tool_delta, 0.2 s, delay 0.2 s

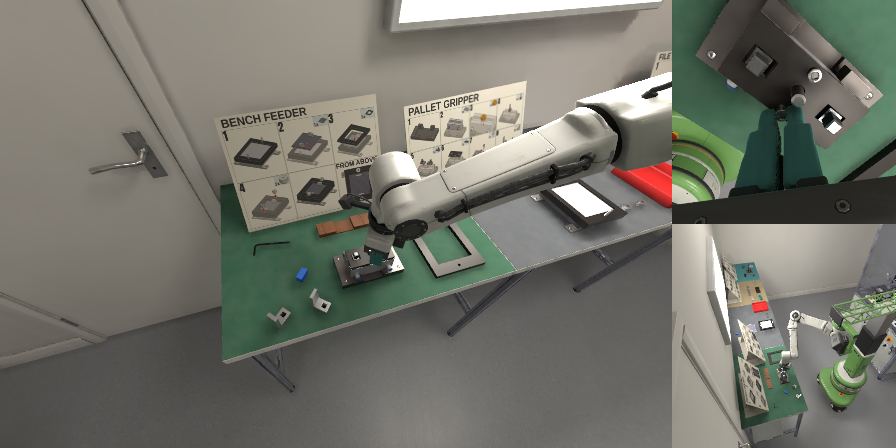R 94 491 307, 0 100 0, 39 0 92, 8. Base. Head -22 50. Camera 568, 0 77 64, 100 0 0

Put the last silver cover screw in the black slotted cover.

R501497502500500536492 E499499
